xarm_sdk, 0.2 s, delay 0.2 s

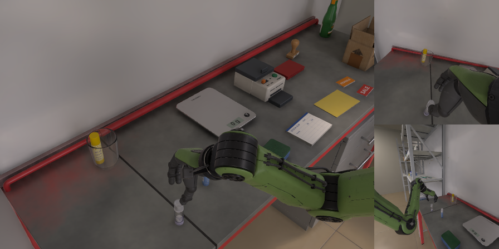R 505 -350 832, 25 9 -96, 38 -92 1, 43, tips 14 18 124, 21 76 125, 4 76 125, -12 76 122. Camera 470 137 1435, 3 -76 -65, -100 -4 0
arm.set_servo_cartesian([504.7, -350.5, 831.7, 179.5, -15.6, 22.6])
arm.set_gripper_position(381)
arm.move_thumb(14.4, 17.9, 124.1)
arm.move_index(21.1, 75.8, 125.3)
arm.move_middle(3.7, 76.1, 125.2)
arm.move_ring(-12.5, 75.9, 121.9)

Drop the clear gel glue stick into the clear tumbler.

arm.set_servo_cartesian([505.6, -350.7, 794.5, 179.8, -15.6, 23.9])
arm.set_gripper_position(286)
arm.move_thumb(15.1, 26.5, 123.1)
arm.move_index(21.1, 69.8, 124.8)
arm.move_middle(3.7, 72.7, 125.2)
arm.move_ring(-12.5, 72.9, 121.9)
